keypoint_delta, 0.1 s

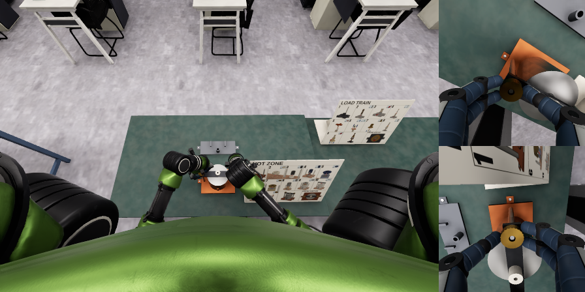R 71 776 211, 1 100 -2, 2 -2 -100, 26, tips 0 -22 144, 12 21 146, -12 20 146. L -84 777 209, -1 100 -2, 90 2 43, 26, tips 0 22 144, 12 -21 146, -12 -20 146. Base. Head 0 66. Camera 968, 0 91 41, 100 0 0

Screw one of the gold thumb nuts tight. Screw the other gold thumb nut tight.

R501499499479499500513500508t500502499i500498500m500499500 L500499500488500514515501492t500497499i500502499m500502500 B500500500
